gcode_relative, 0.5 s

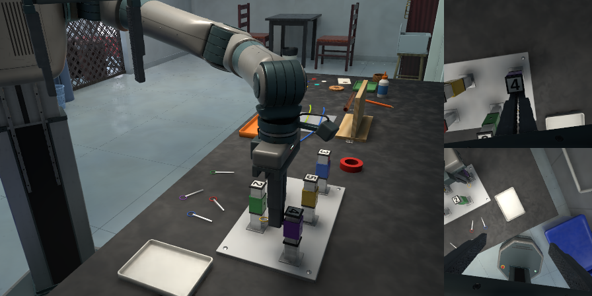R 598 117 365, 0 0 -100, 0 -100 0, 128. L 749 368 94, 0 1 -100, 57 -82 -1, 4. Camera 1206 5 505, -80 44 -41, 50 87 -3

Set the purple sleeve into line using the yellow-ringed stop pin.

T1 G91 G1 X0.0 Y0.1 Z0.0
T2 G91 G1 X1.5 Y1.0 Z-0.1 A0.0 B0.0 C0.0 S0.0
